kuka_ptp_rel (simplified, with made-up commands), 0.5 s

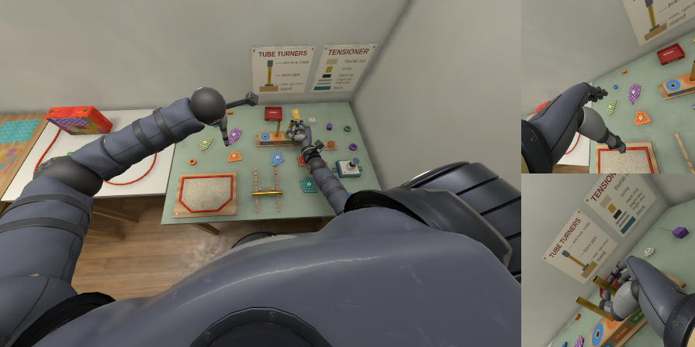R joints -8 16 0 82 21 13 84, 558 -316 897, 83 55 -5, 55 -83 -1, 6, tips 18 32 107, 18 60 109, 7 45 62, -10 43 56, -22 42 51. L joints 66 15 -78 104 31 -95 79, 518 -28 1036, 0 0 -100, -100 0 0, 96, tips 15 12 123, 21 -106 124, 4 -106 125, -13 -107 122, -28 -104 102. Torso joints 810. Base. Camera 108 -21 1500, 41 -14 -90, -33 -94 0

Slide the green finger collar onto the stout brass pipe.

R: PTP_REL {A1 0.00, A2 0.01, A3 -0.03, A4 -0.09, A5 0.00, A6 0.09, A7 0.01}
R: GRIP(15.6)
R: SET_thumb({thumb_x -1.1, thumb_y -5.1, thumb_z 0.3})
R: SET_index({index_x -1.1, index_y 8.4, index_z -0.3})
R: SET_middle({middle_x 0.0, middle_y -0.9, middle_z 7.4})
R: SET_ring({ring_x 0.1, ring_y -2.5, ring_z 6.1})
R: SET_little({little_x 0.2, little_y -1.8, little_z 4.9})
